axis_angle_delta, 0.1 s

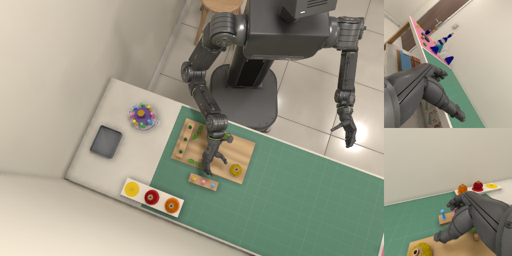R 537 -201 110, 56 47 -68, 65 -76 1, 64, tips 12 1 105, 18 77 105, 3 78 106, -10 78 102, -23 77 91. L 382 334 77, 76 -64 10, -64 -76 8, 81, tips 13 10 103, 18 -89 104, 3 -89 105, -11 -90 102, -24 -88 86. Base. Camera 647 -285 1384, -21 -2 -98, -4 100 -2

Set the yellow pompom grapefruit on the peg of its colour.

right position: -2.5 4.0 -1.1; rotation: 0.01 0.06 1.00 10.5; gripper: 6.4; thumb: 0.0 0.1 0.0; index: 0.0 0.0 0.0; middle: 0.0 -0.1 0.0; ring: 0.0 0.0 0.0; little: 0.0 0.1 0.0
left position: 0.0 0.0 0.0
base: 0.0 0.0 0.0
